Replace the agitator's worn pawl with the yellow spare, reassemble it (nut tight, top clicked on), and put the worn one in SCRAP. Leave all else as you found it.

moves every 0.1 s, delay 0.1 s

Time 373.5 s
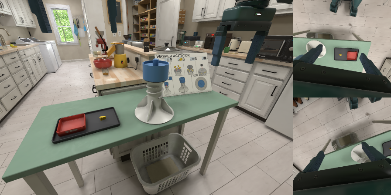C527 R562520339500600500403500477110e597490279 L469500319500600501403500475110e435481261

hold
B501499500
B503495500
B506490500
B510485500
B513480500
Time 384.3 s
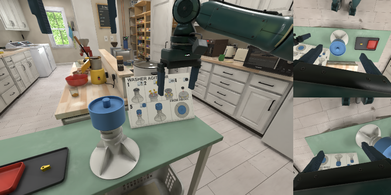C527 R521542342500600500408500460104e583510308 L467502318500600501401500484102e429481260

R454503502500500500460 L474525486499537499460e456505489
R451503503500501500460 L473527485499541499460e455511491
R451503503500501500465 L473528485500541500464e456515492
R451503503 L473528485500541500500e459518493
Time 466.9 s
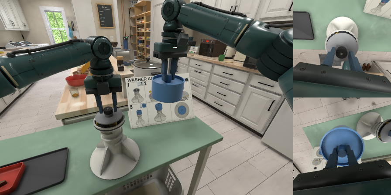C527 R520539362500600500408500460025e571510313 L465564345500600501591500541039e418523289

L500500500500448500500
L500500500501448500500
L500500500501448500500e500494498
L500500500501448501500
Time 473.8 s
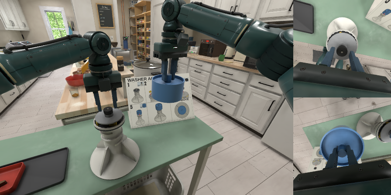C527 R519539362500600500408500460025e570510313 L465558345500600501591499541043e418521288

R470499491 L483474490500497500500
R457499486 L471483482500495500500e473490485
R449499483 L463490476500494500500e462490478
R446499483 L458493472499494500500e459489472
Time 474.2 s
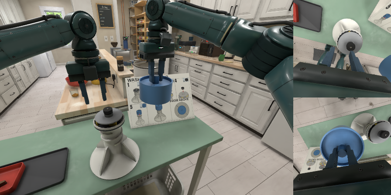C527 R503539357500600500408500460025e559509315 L454549338500600501588499547043e408516282

R446499483 L456494471499494500500e461492470
R447499484 L456494472499493500500e463498469
R449499484 L456494472499493500500e466495466
R451500484 L457494471499493500500e469494464
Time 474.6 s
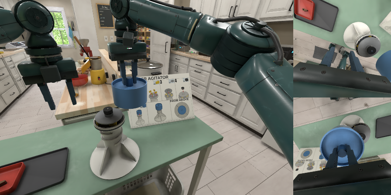C527 R479539350500600499408500460025e540508313 L434547326500600501583500555043e391514268

R456503486 L458494471499493500500e472499465
R468511490 L462495474499494500500e477503470
R481517494 L469495480499495500500e483501474
R493517498 L479497486e490497480
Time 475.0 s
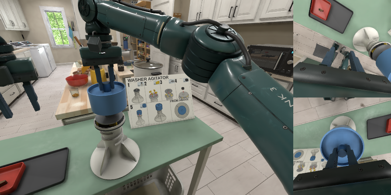C527 R465544345500600500408500460025e528510311 L418545315501600500578499563043e381514254

R499513500 L488498492500499501500e495497488
R501506500 L495499497500499501500e498499494
R500501500
L500500500
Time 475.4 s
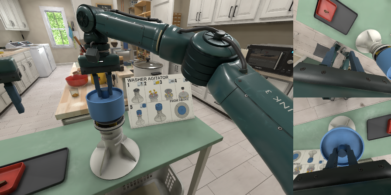C527 R464547345500600500408500460025e529511312 L414544313500600500577500564043e379513250

hold
R500502500
R500509500
R501514500
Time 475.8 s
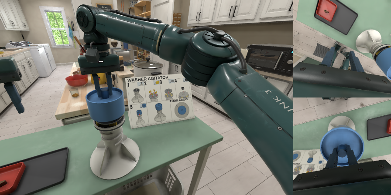C527 R464549345500600500408500460025e529512312 L414544313500600500577500564043e379513251

R501515499
R500514499
R500511500
R500509500
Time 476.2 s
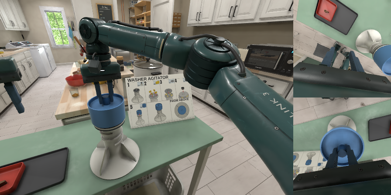C527 R464555345500600500408500460025e531515314 L414544313500600500577500564043e379513251

R500509500
R500509500e502500501
R500508500
R500512500
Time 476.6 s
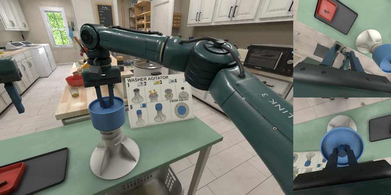C527 R464557345500600500408500460025e532515315 L414544313499600500577500564043e379513251

R500515500
R500517500
hold
hold
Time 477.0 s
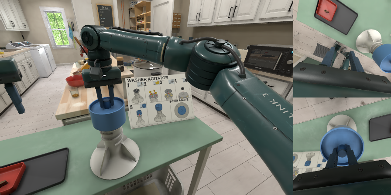C527 R464557346499600501408500461025e532515315 L414544313499600500577500564043e379513251

R500511500
R500505500
R500501500
R500497500
R500496500
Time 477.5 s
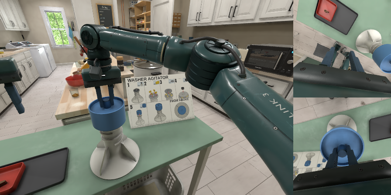C527 R464557345500600501408500460025e532515315 L414544313499600500577500564043e379513251

hold
hold
R500499500500500500500
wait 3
R500500500500500500515
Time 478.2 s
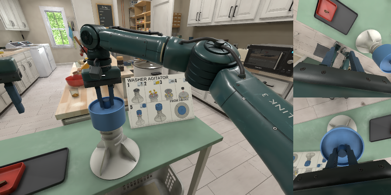C527 R464557345500600500408500460025e532515315 L414544313499600500577500564043e379513251

hold
hold
hold
R500495500
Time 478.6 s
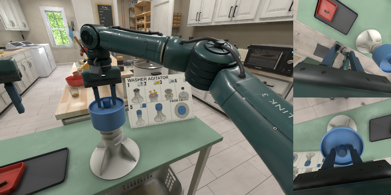C527 R464557345500600500408500460040e532515315 L414544313499600500577500564043e379513251

R500483500
R501473500
R506470500
R515473501
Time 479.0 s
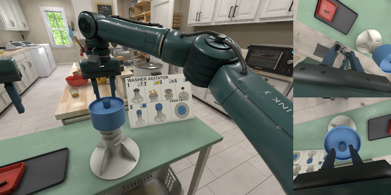C527 R465547345500600500408500460040e530511312 L414544313500600500577500564043e379513251

R528483503
R539492505e538493505
R547497506e546494505
R551498505
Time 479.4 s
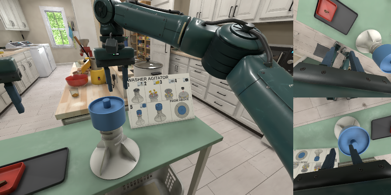C527 R481542347500600501408500460040e546508314 L414544313500600500577500564043e379513251

R551499505499500500500
R551499505
R551499505
R550499505e540502494
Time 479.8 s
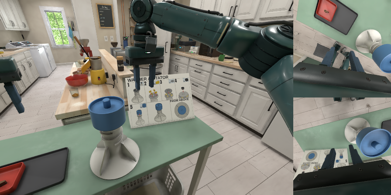C527 R504541349500600500408500460040e566510314 L414544313500600500577500564043e379513251

R546499505e535502492
R537499504e528503493
R525500503e518500494
R514500502e510498495
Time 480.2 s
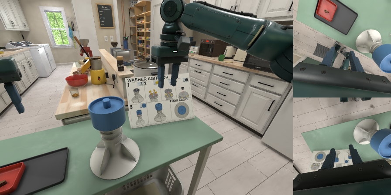C527 R520541351500600500408500460040e579511311 L414544313499600500577500564043e379513251

R506500501
hold
R500500500
hold
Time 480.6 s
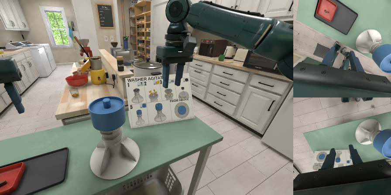C527 R521541351500600500408500460040e580510310 L414544313500600500577500564043e379513251

hold
hold
hold
hold
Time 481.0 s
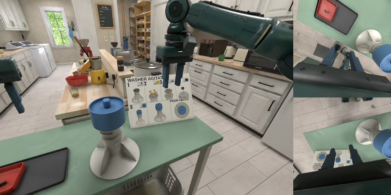C527 R521541351500600500408500460040e580510310 L414544313499600500577500564043e379513251

hold
hold
hold
hold
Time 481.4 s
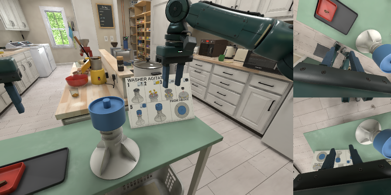C527 R521541351500600500408500460040e580510310 L414544313499600500577500564043e379513251

done
